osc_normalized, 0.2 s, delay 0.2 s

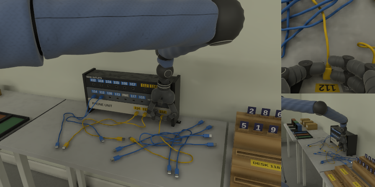R 797 -454 47, 8 9 -99, 2 100 9, 5, tips 0 -16 158, 15 9 160, -15 14 160. Base. Camera -196 -680 624, 87 29 -39, 30 -95 -4

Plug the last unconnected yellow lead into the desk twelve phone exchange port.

[0.023, 0.004, 0.004, 0.000, 0.000, 0.000, 1.00, 0.000, 0.000, 0.000, 0.000, 0.000, 0.000, 0.000, 0.000, 0.000, -0.002, 0.000, -0.001]
